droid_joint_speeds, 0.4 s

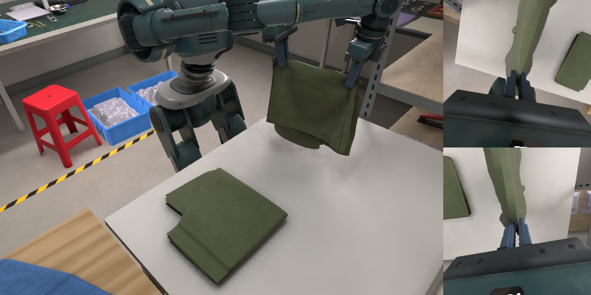R joints 105 -18 -104 37 -62 96 -134, 501 107 1090, -13 -2 -99, -12 99 0, 8. L joints 135 27 -111 136 -71 68 106, 294 84 1090, 21 3 -98, 11 -99 -1, 7. Torso joints 439. Base. Camera 850 -671 1525, -58 51 -63, 69 72 -4

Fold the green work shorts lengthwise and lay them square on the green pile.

[0.00, 0.00, 0.00, 0.00, 0.00, 0.00, 0.00, 0.94, 0.00, 0.00, 0.00, 0.00, 0.00, 0.00, 0.00, 0.94, 0.000, 0.000, 0.000, 0.000]
